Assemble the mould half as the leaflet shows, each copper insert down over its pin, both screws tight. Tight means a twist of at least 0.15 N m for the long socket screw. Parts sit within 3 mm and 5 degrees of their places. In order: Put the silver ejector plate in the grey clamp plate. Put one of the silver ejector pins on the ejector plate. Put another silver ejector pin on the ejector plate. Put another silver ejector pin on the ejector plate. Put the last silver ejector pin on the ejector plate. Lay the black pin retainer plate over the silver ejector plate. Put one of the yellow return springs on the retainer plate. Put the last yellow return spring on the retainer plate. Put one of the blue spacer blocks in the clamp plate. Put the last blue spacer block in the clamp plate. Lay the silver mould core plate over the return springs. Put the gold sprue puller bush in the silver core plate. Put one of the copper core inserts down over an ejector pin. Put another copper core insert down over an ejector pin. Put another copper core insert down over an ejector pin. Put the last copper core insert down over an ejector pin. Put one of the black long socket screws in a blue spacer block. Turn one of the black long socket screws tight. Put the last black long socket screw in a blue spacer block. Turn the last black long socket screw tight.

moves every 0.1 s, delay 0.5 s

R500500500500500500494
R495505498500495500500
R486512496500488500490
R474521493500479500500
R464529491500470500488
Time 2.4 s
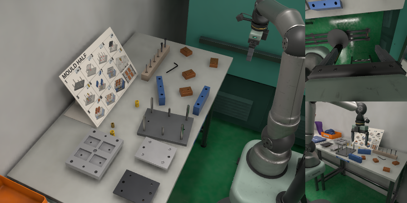C546 R610716531500600500543500590110e609640442

R459535488500464500500
R458536486500463500489
R458536485500463500500
R457536486500463500488
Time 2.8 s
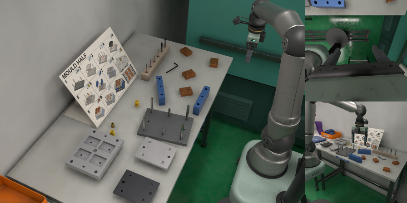C546 R606720530500600500531500595094e609640442

R456536486500463501500
R457536486500463501490
R459537487501464501500
R460537488501466501500
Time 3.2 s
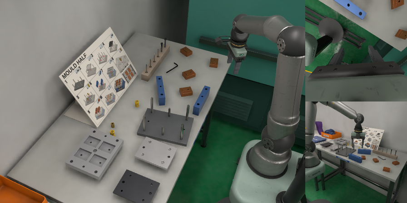C546 R585738523501600499471501596071e604641444

R471533491500475500500
R485528495500487500500
R495517498
R499506500
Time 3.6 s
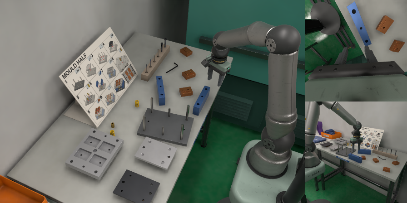C546 R569752518500600500428501570049e599642448

R500501500
R500500500500500500500
R500500500
R500506501
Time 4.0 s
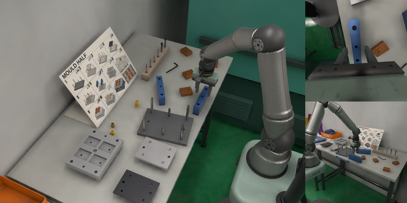C546 R558766515500600500410500544049e591646455

R501515501
R501520500
R501520500
R501515500
R500507501500500500460
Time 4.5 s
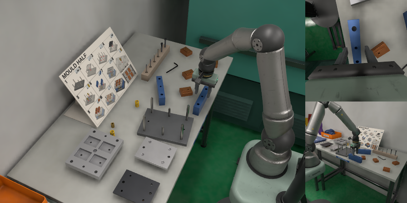C546 R558766515500600500410500544049e590647457

R500502500500500500460
R500500500500500500469
hold
hold
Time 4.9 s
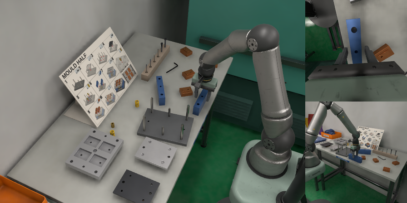C546 R558775515500600500410500544049e587650461

R500493500
R500482500
R500465500
R500448500
R498439500
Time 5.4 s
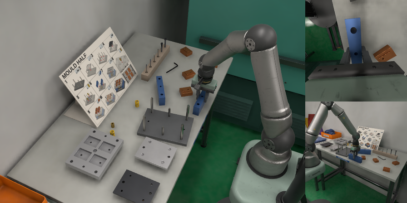C546 R558776515500600500410501544030e587650462

R494438500
R479449499
R459466498
R444482497
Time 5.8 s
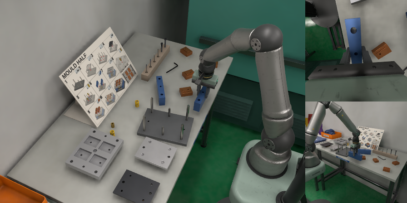C546 R558762515500600500410500544030e592645454

R439493497
R439497496
R438498496
R438498496
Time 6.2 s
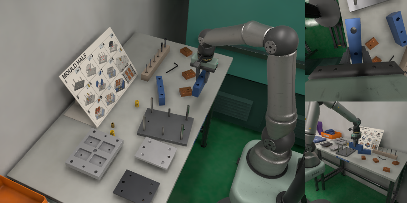C546 R552742515500600500410500544030e597642447

R438499496
R439499496e461523509
R439498497
R439498496
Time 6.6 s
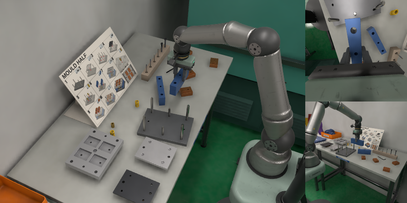C546 R526740513501600500410501544030e586647452

R439498496
R440503496
R443512497
R456528498
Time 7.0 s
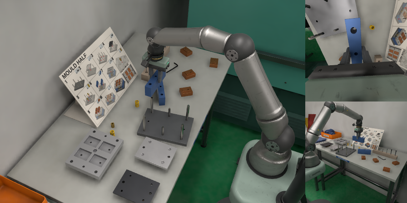C546 R495740512501600500410501544030e565659459

R473545499
R488553500
R497554501
R501544501
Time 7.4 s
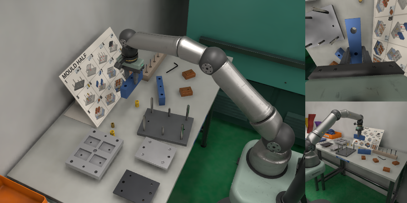C546 R472741510501600500410501544030e551673463

R501530501
R501516501
R501508500
R501502500
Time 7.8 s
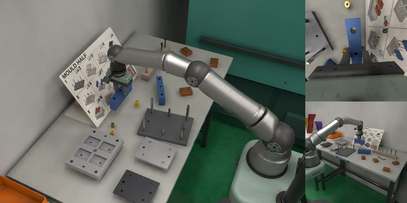C546 R461765510501600500410501544030e539692466

R501499500
hold
hold
R500501500500500500514
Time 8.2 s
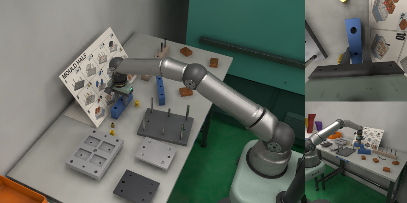C546 R461776510500600500410500544030e537695467

hold
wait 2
R501498500
R500488500
R501477501
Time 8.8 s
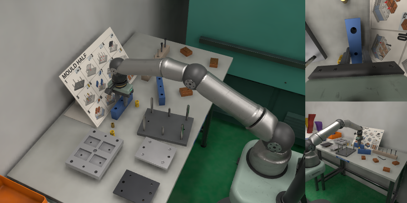C546 R461776510500600500410500544035e537695467

R505468502500502500500
R515467505500505500504
R534481511500511500500
R550496516500516500500e528460496
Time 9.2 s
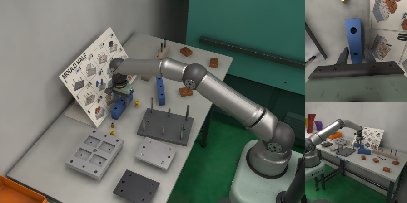C546 R461776510500600500410500544044e538694467

R558503518500519500500
R558504519500520500505
R558505519500519500500
R559506519500519499503
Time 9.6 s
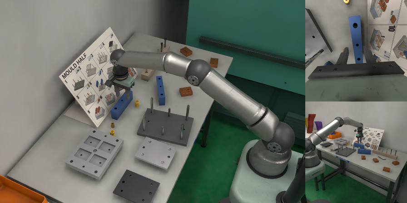C546 R464763511500600500412500547048e541688466

R558506518499519500500
R558506519499519500503
R558505519500519499500
R557506519500519499503
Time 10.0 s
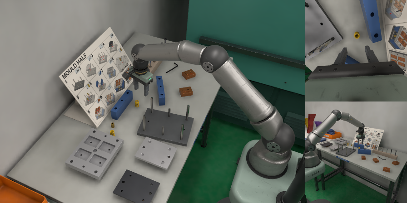C546 R488763518500600500428499570053e554672465

R555507518500518500500
R548510516500516500500
R530515509500510499500
R513518504500504499500
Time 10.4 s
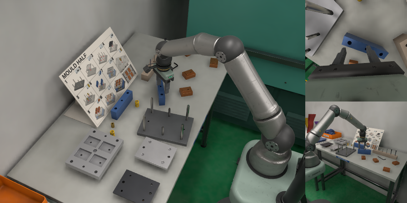C546 R514766527499600500451500587059e565663466

R503511501
hold
hold
hold
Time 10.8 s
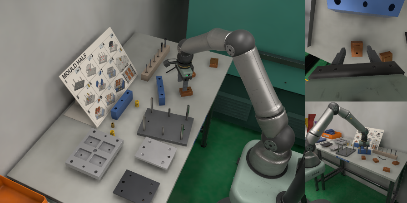C546 R538769534499600500477500597062e573659469

R500507500
R500515500
R500517500e493507505
R501514500e494506504
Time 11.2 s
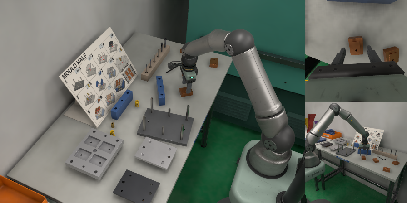C546 R541774535500600500480500598062e573661471

R501509500e497504503
Re499502501
R499501500
hold
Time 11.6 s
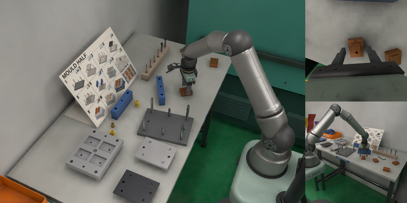C546 R541779535500600500481500598062e571663472

R500500500500500500460
R500500500500500500460
R500500500500500500460
hold
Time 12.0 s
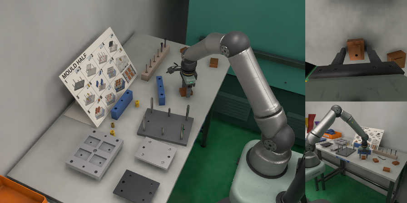C546 R541781535500600500480500598062e570664473

hold
R500500500500500500460
R500500500500500500490
R500500500500500500490
R500498500500500500490
R499491501
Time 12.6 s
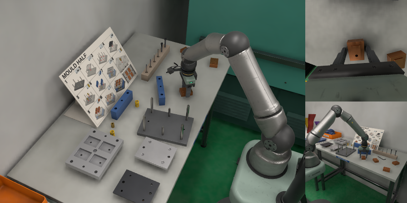C546 R541782535500600500480500598044e570664473

R496484504
R485485514
R474491524
R469497529
R471501527
R481507518
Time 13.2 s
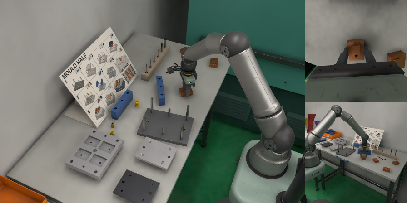C546 R541779536500600500480500598044e571663472

R491511508
R498509502
R500505500
hold
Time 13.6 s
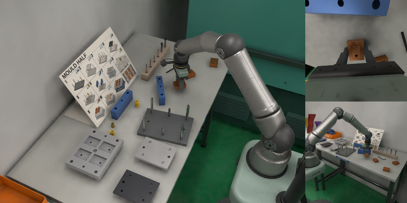C546 R531776544501600500480501598044e566669477

R500499500
R500499500
hold
R500500500500500500514
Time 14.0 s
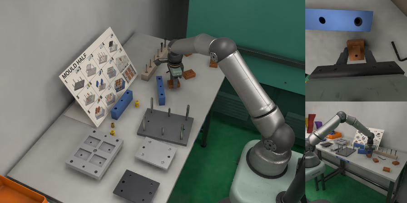C546 R526781549500600500480500598044e563676481

R500500500
hold
hold
R500499500
R500489500
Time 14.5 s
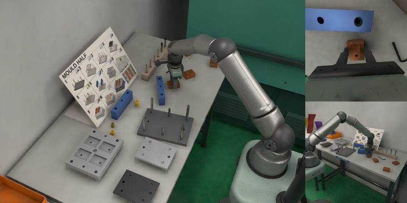C546 R526782549500600500480500598044e563676481

R500477500
R501462499
R501451499500500501500
R502445499498502503500
R506447498496506506496e516482491
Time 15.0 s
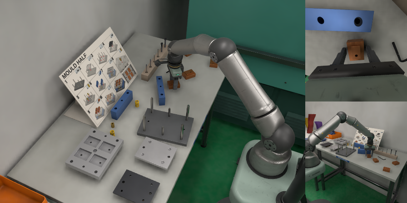C546 R526781549500600500480500598058e563675481

R513464497492514512500e524482496
R519482494487522519496e533483503
R522492495485525523500
R522494494485525523496
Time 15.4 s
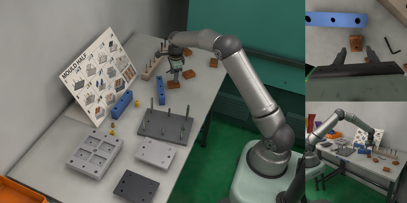C546 R526766549499600500480500598058e567669477

R522495495485525523500
R522495496485525523497
R523494497486525523500
R522494498487524522500
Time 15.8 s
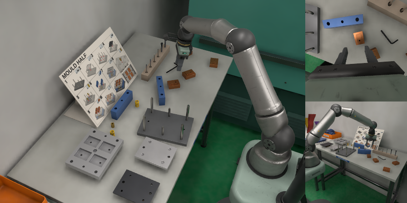C546 R532749547476596489504512599050e582660476

R518496498489519517500
R512497499492513512500
R506498499496506506500
hold
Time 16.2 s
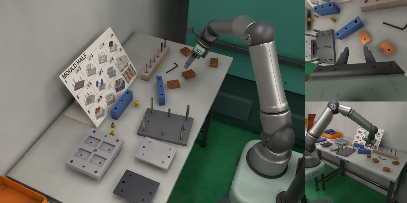C546 R542746545439578486531540586043e596655476

R500500500500500500500
hold
hold
B500504500
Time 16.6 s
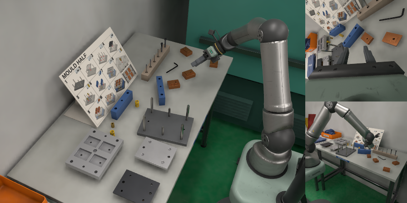C546 R548744545421561494540558571043e602654476

B500511500
B500519500
B500527500
B500534500
B500541500
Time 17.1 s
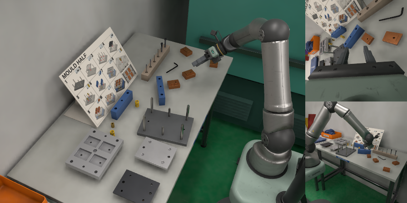C546 R549744545420560495540560569043e603654476

B500547500
B500552500
B500557500
B500562500
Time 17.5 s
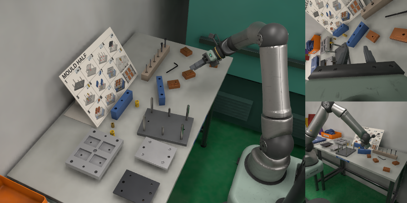C546 R545744536420560494540560569043e600654469

B500565500
B500567500
B500569500
B500570500
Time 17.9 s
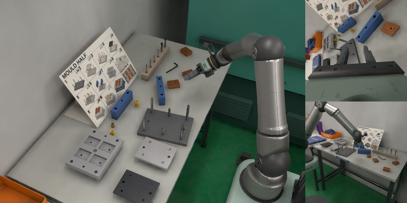C546 R536744517420560494540560569043e591654451

B500569500
B500569500
B500567500
B500564500
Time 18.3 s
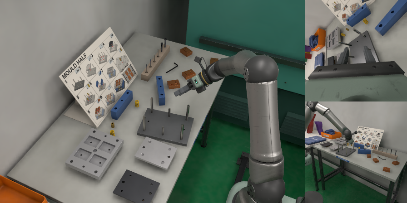C546 R523744490420560494540560569043e578654425

B500560500
B500556500
B500552500
B500546500
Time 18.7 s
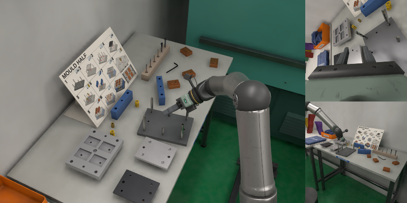C546 R508744459420560495540560570043e562654391

B500539500
B500532500
B500525500
B500518500
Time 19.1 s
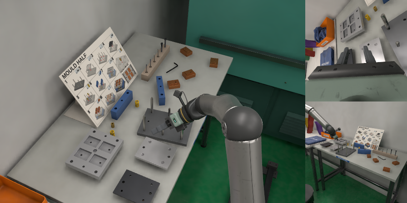C546 R498744439420560495540560570043e553654373

B500510500
hold
hold
hold
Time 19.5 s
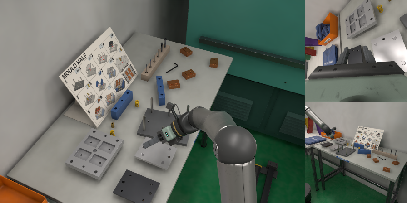C546 R490744423420560495540560570043e544654355

hold
R505502500497506505496
R512505500493512511493
R519508499490518516500
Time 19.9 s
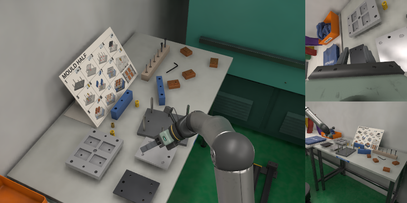C546 R489744421420560495540560569043e543654352

R523511499487522520496
R526511499486524523500
R527511501486525523497
R528511501486525523500
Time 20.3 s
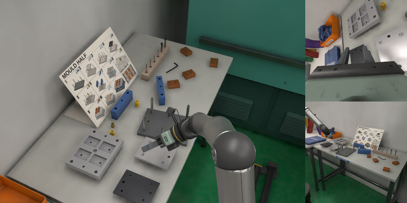C546 R491745421417556498541564565036e544654353

R529512501486525523496
R529514501486525522500
R528516501487523521500
R520519500491516515500
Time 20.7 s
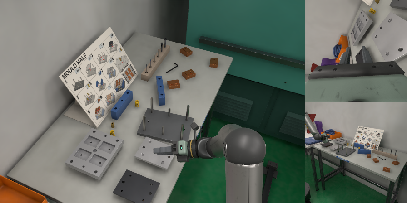C546 R503750421406526524533589533029e554658359

R510520500496508508500
R503512500498503503500
hold
R500500500500500500500
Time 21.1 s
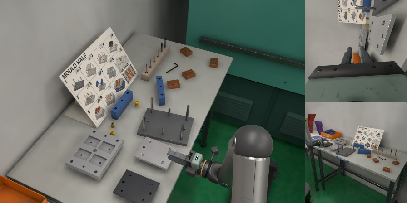C546 R514755421414506551511599507025e560663365

hold
R500502500
R499510500
R499520502
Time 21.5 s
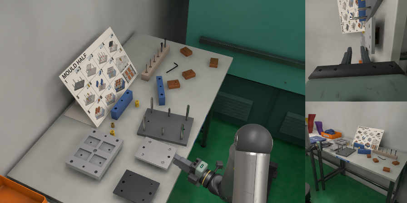C546 R518761421421500561500600500025e564672373

R498529503
R496532504
R489522509
R483509513
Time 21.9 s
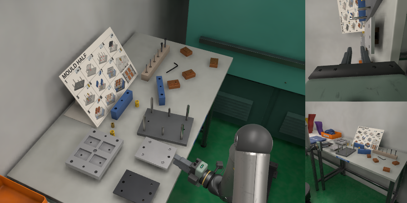C546 R518763421421500561500600500025e565673374

R482502513
R485500512
R491499507
hold
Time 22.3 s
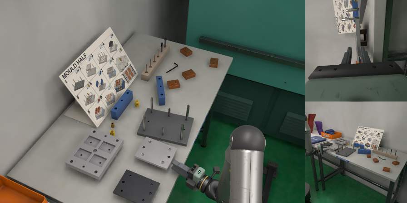C546 R517774423421500561500600500025e565683381

R500500500
R500500500500500500475
hold
R500500500
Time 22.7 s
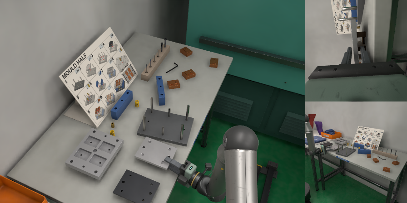C546 R510775428421500561500600500025e561685383

hold
hold
hold
R504500497
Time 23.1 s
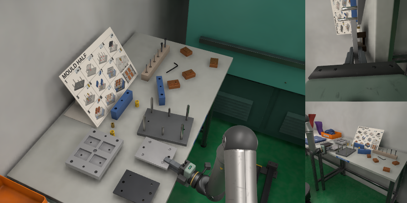C546 R509775428421500561500600500012e560685383

R508500494
R512500491
R512500491
R508500494
R504500497500500500510
R502500499500500500507
R501500500
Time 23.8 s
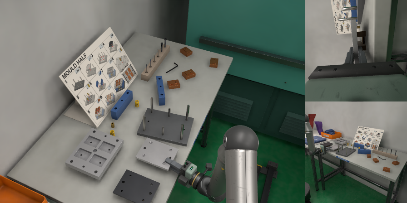C546 R511775427420500561500600500012e561685383

R496500503
R491500506
R489500508
R490500508
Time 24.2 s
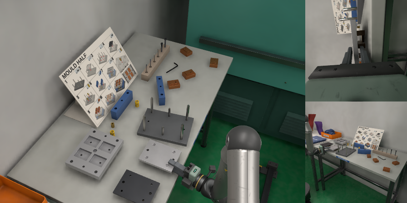C546 R514775425421500561500600500022e563685383

R494500505
R497500502
hold
hold
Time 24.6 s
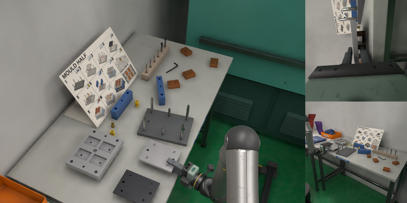C546 R511775427420500561500600500019e561685383

R500500500500500500481
hold
hold
hold
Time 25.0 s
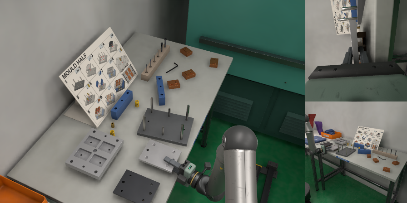C546 R509775428421500561500600500019e560685383

hold
hold
R500489500
R500476501
